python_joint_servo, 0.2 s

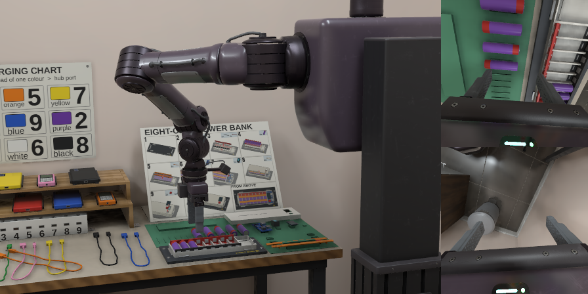R joints 29 5 13 87 -4 -116 54, 560 -332 173, 0 0 -100, 90 43 0, 110. L joints 88 55 -119 99 -60 -6 -138, 437 295 49, -1 0 -100, -100 0 1, 78. Torso joints 798. Base. Camera -1245 680 576, 95 -26 -18, -27 -96 -1
right.servo_j([0.505, 0.085, 0.226, 1.515, -0.073, -2.020, 0.948])
right.gripper.move(0.110)
left.servo_j([1.538, 0.964, -2.085, 1.729, -1.040, -0.099, -2.400])
left.gripper.move(0.078)
torso.move(0.798)
base.move(0.000, 0.000, 0.000)

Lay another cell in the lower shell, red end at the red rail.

right.servo_j([0.503, 0.084, 0.227, 1.520, -0.073, -2.023, 0.947])
left.servo_j([1.525, 0.899, -2.072, 1.646, -1.032, -0.068, -2.408])
